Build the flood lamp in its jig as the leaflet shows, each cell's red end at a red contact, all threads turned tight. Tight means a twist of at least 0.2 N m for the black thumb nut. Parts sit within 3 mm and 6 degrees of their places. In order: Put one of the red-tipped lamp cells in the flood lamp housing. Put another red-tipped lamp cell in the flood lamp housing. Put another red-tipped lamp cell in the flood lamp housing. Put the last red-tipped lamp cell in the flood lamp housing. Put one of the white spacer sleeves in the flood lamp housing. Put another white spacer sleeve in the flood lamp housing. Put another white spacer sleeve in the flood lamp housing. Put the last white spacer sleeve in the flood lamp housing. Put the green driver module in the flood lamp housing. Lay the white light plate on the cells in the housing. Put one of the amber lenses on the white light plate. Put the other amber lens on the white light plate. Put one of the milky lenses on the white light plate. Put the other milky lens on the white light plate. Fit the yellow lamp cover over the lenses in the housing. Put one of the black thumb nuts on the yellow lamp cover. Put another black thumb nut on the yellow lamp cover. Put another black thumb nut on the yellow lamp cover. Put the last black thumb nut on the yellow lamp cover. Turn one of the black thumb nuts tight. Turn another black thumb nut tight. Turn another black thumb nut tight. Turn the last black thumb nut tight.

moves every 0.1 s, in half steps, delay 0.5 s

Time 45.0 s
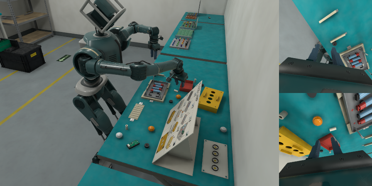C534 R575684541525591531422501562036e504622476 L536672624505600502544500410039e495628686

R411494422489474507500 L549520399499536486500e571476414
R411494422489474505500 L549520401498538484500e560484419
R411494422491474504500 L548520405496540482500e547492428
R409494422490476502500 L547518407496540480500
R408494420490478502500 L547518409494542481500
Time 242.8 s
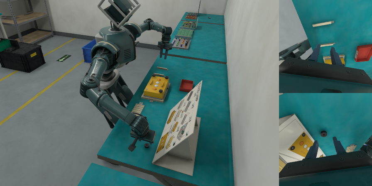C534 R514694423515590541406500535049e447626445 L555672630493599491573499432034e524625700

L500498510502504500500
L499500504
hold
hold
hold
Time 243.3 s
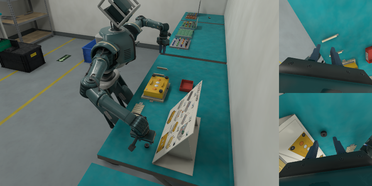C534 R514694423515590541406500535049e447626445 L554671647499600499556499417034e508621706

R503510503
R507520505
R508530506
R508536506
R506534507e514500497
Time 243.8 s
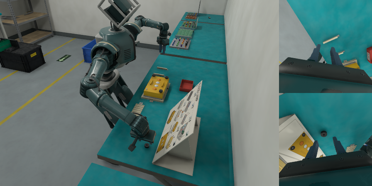C534 R514694423515590541406500535049e447626445 L554671649500600499554500416034e507621706

R503530505
R503518503
R500512502
hold
hold
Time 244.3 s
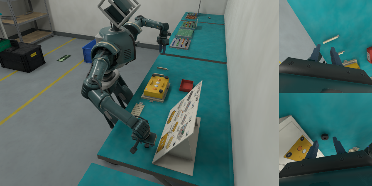C534 R515700425515590541406500535049e449628445 L554671649500600500554500416034e507621706

R500500500500500500460
R500500500500500500460
R500500500500500500460
R500500500500500500467
hold
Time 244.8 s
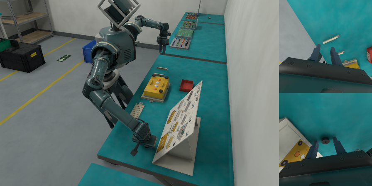C534 R516704425515590541406500535049e451628445 L554671649500600500554500416034e507621706

hold
hold
hold
R498488500
R498474500500498500500
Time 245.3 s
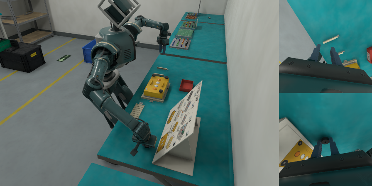C534 R516704425515590541406500535025e451628445 L554671649500600500554500416034e507621706

R497456505500492500500
R496446517500488500500
R496444546500482500500
R499450578500478500500
R503464602500476500500
R504476616500476502500
R506484624502476502500
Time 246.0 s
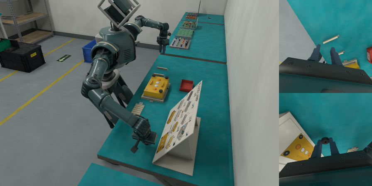C534 R515697426514590541405500532025e449627445 L554671649500600500554500416034e507621706

R506488628502476500500
R508490627502478500500
R506490628500478500500
R508490627500478500500e538492495
R506490628502478502500e550488495 Le498492498
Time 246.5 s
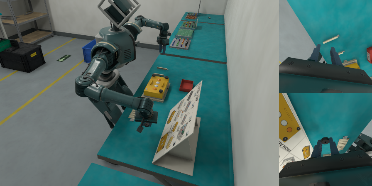C534 R516687450505590542401500512025e441625446 L554671649500600500554500416034e507621706

R506492626502478502500
R508490627502476500500 L500500500
R508490625500476500500
R507492623500478500500e602488514
R505496614502478500500e599488519
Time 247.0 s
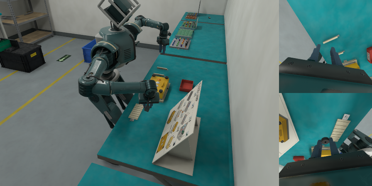C534 R518684484496591542400500491025e445624445 L554670649500600500554500416034e507621706

R506498597502478500500e594492526
R504502573502482500500e576496526
R503508549502486500500
R501508524502490500500
R500506510500494500500
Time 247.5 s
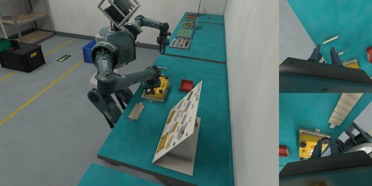C534 R519682517487591540405500470025e467622446 L554671649500600500554500416034e507620706

hold
R500502500500498500500
hold
hold
hold
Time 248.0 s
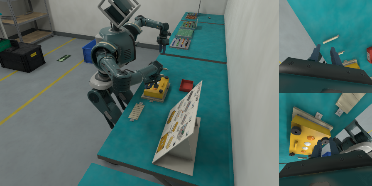C534 R520683531481590539410500457025e484621451 L554670649500600500554500416034e507621706

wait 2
R496500509
R492502518
R489504523
R488506521
R492510512
R499514504
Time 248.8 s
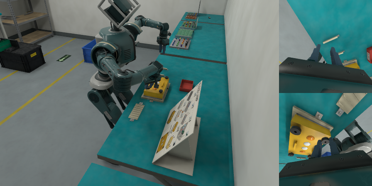C534 R520683532481590539410500456025e485621451 L554670649500600500554500416034e507621706

R500514500
R500510500
hold
hold
hold
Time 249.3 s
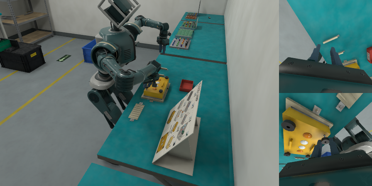C534 R517685536481590539410500456025e488622452 L554670649500600500554500416034e507621706

R500504500 L501500494500494500508
R500506500 L501502487500484500500
R500506500 L501504477500468500500
R500504500500500500510 L501504467500454500500
R500502498500500500509 L502504454500440500500
L502506444500430502500
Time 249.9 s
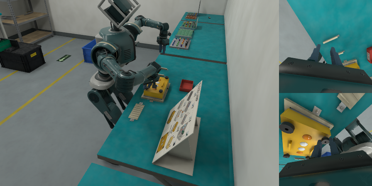C534 R517687536481590539410500456025e488623453 L554670649500600500554500416034e507621706

R502490500 L503508442500426502500
R500478500500498500508 L503508440500426502500
R498472500498490498500 L502508438498424500500e565514469
R498472498495478497500 L502508436498426500500e563510463
R498474498493458495500 L503508434500426500500
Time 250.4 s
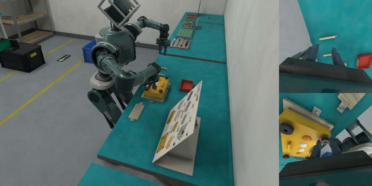C534 R517688536481590539410500456034e488623453 L555671641500600500579500439042e515623704

R497476497490442494500 L503510432500428502500
R497484495490428490500e546478531 L503510430500428502500
R497492495491420488500e544480531 L503508432500428502500
R499500494491418486500e542488531 L503508434500428500500
R503502495492416483500 L501508434498426500500
